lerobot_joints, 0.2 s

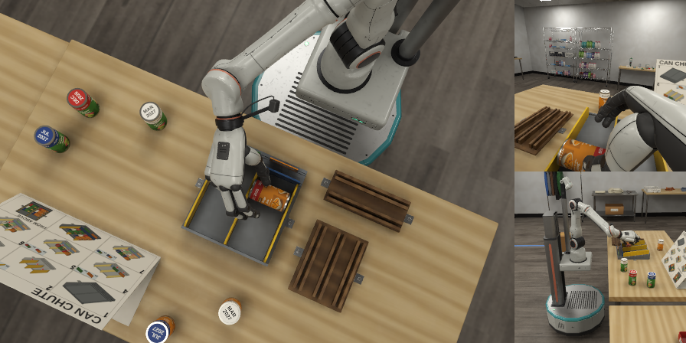R joints 38 -4 124 55 69 -90, 554 -77 105, 23 57 -79, 96 -1 27, 70, tips 21 20 177, 34 112 178, 9 112 178, -15 59 84, -31 57 76. Torso joints 338. Base. Camera 669 -35 1220, -15 -6 -99, -40 92 1
{"j1.pos": 37.7, "j2.pos": -4.0, "j3.pos": 123.7, "j4.pos": 54.9, "j5.pos": 68.9, "j6.pos": -90.4, "grip.pos": 52, "thumb_x.pos": 21.2, "thumb_y.pos": 20.4, "thumb_z.pos": 176.8, "index_x.pos": 33.6, "index_y.pos": 112.1, "index_z.pos": 178.4, "middle_x.pos": 9.3, "middle_y.pos": 112.0, "middle_z.pos": 178.0, "ring_x.pos": -14.5, "ring_y.pos": 59.2, "ring_z.pos": 83.9, "little_x.pos": -31.3, "little_y.pos": 57.5, "little_z.pos": 76.0, "t1.pos": 338.0, "forward.pos": 0.0, "left.pos": 0.0, "turn_left.pos": 0.0}

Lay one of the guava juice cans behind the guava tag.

{"j1.pos": 38.1, "j2.pos": -6.7, "j3.pos": 119.9, "j4.pos": 48.9, "j5.pos": 68.6, "j6.pos": -83.7, "grip.pos": 55, "thumb_x.pos": 21.3, "thumb_y.pos": 17.8, "thumb_z.pos": 176.7, "index_x.pos": 33.6, "index_y.pos": 114.7, "index_z.pos": 178.4, "middle_x.pos": 9.3, "middle_y.pos": 114.3, "middle_z.pos": 178.0, "ring_x.pos": -14.6, "ring_y.pos": 58.0, "ring_z.pos": 89.3, "little_x.pos": -30.6, "little_y.pos": 56.3, "little_z.pos": 80.8, "t1.pos": 338.0, "forward.pos": 0.0, "left.pos": 0.0, "turn_left.pos": 0.0}
